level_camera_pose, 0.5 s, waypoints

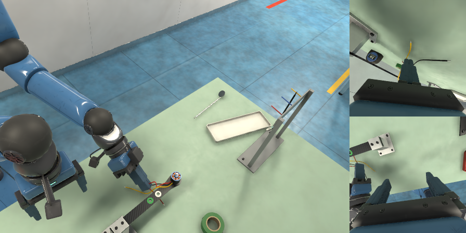R -171 584 242, 5 100 -1, -77 4 -64, 94. L 17 695 341, 62 65 -43, 30 31 90, 0. Camera 726, 11 75 66, 99 -14 0
R457646311505600499423504436094 L504674335562565457530531590000

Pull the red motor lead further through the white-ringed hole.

L501668340542586472524520595000
